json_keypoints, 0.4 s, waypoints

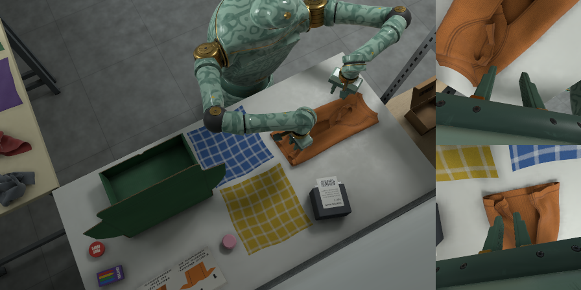R 573 -93 896, 2 -1 -100, -100 -10 -2, 18. L 469 172 912, 0 0 -100, -86 -51 0, 40. Base. Camera 938 -533 2210, -35 13 -93, 44 89 -5
{"right": {"points": [571.0, -92.3, 1016.2, 591.7, -91.1, 896.6, 554.2, -94.8, 896.0]}, "left": {"points": [469.0, 171.5, 1031.9, 443.4, 156.4, 911.9, 494.8, 186.8, 911.9]}, "base": [0.0, 0.0, 0.000]}

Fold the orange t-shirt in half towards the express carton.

{"right": {"points": [589.9, -96.2, 1016.0, 609.8, -98.4, 896.0, 569.4, -93.1, 896.1]}, "left": {"points": [465.3, 134.8, 1031.5, 446.1, 116.4, 910.7, 492.5, 153.9, 912.4]}, "base": [0.2, 0.1, 0.000]}
